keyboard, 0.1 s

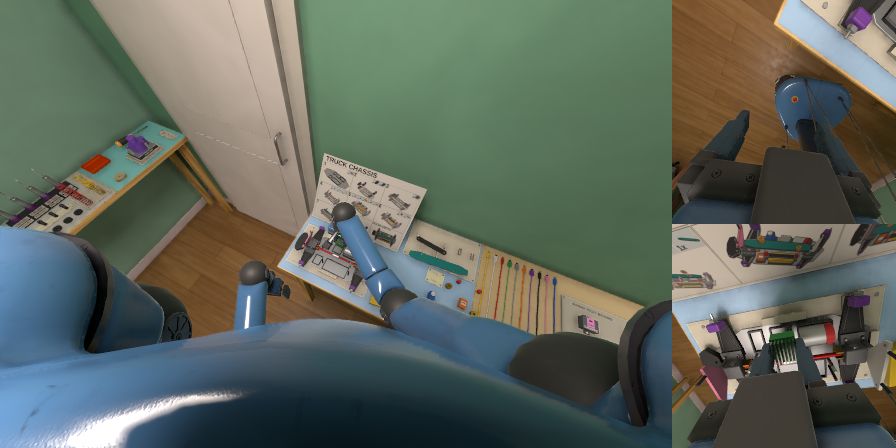R 21 825 392, -2 100 5, 89 4 -45, 33. L -224 823 185, 0 100 0, 99 0 -11, 94. Base. Camera 1727, 0 87 50, 100 0 0

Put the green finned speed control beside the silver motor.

R> a3 f11 s1 x33
